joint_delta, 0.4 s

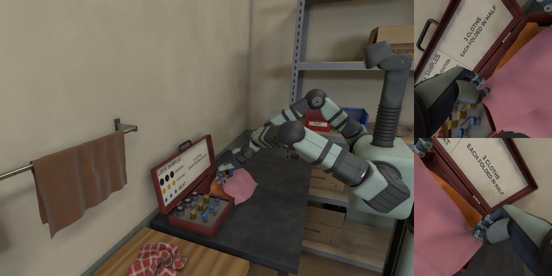R joints 138 -10 5 92 3 -6 9, 627 -120 94, 6 0 -100, 100 2 6, 0, tips 13 28 104, 17 41 105, 4 40 105, -11 38 102. L joints 122 9 52 85 51 6 -12, 619 63 88, 7 1 -100, -100 -2 -7, 0, tips 14 -41 101, 18 -53 105, 4 -50 105, -11 -47 102. Torso joints 598. Base. Camera 252 991 616, 42 -86 -30, -90 -43 -2

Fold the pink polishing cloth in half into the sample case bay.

R434501490415502494495501t502522491i499487493m501493496r500501500 L459479477424460503467501t501490496i499511496m500505497r500499500 B500500500
